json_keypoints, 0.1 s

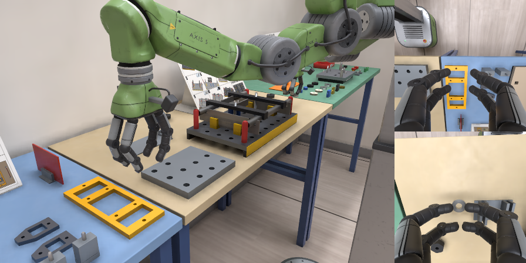R 386 -444 915, 0 0 -100, 0 100 0, 18, tips 18 -19 131, 18 15 131, -18 10 129, -18 -10 129. L 253 586 1048, 0 0 -100, 1 100 0, 36, tips 18 26 146, 18 -26 146, -18 -26 146, -18 26 146. Base. Camera -172 942 1322, 58 -72 -38, -78 -63 -1
{"right": {"points": [386.0, -443.3, 1035.0, 385.7, -462.9, 915.1, 385.7, -424.9, 914.9], "thumb": [18.4, -18.7, 130.9], "index": [18.4, 15.3, 131.4], "middle": [-18.4, 10.3, 129.0], "ring": [-18.4, -10.4, 129.0]}, "left": {"points": [253.0, 586.3, 1167.8, 253.4, 614.0, 1047.8, 252.6, 558.2, 1047.8], "thumb": [18.4, 26.0, 146.3], "index": [18.4, -25.9, 146.5], "middle": [-18.4, -25.7, 146.4], "ring": [-18.4, 25.8, 146.4]}, "base": [0.0, 0.0, 0.000]}

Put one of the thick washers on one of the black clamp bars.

{"right": {"points": [427.6, -413.6, 1048.4, 427.7, -424.9, 928.4, 427.6, -401.8, 928.4], "thumb": [18.4, -16.6, 129.7], "index": [18.4, 11.4, 129.4], "middle": [-18.4, 12.3, 130.0], "ring": [-18.4, -12.4, 130.0]}, "left": {"points": [253.3, 586.2, 1167.8, 253.8, 613.9, 1047.7, 252.9, 558.0, 1047.9], "thumb": [18.4, 25.3, 146.3], "index": [18.4, -25.5, 146.4], "middle": [-18.4, -25.4, 146.3], "ring": [-18.4, 25.4, 146.3]}, "base": [-0.1, 0.0, 0.000]}
